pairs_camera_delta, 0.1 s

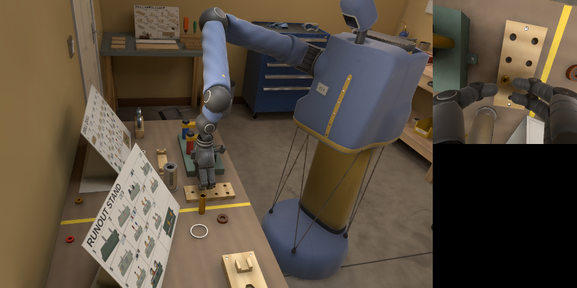R -57 150 1250, -9 84 54, 33 54 -78, 24, tips 0 -24 159, 15 23 160, -15 23 160. Base. Camera 845, 8 -84 -53

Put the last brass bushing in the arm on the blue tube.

position x=-1 y=+4 z=+2 rotation rx=-0.1 ry=+0.0 rz=+0.0 grip=+1 thumb thumb_x=+0 thumb_y=+0 thumb_z=+0 index index_x=+0 index_y=+0 index_z=+0 middle middle_x=+0 middle_y=+0 middle_z=+0 | base forward=+0 left=+0 turn_left=+0.0
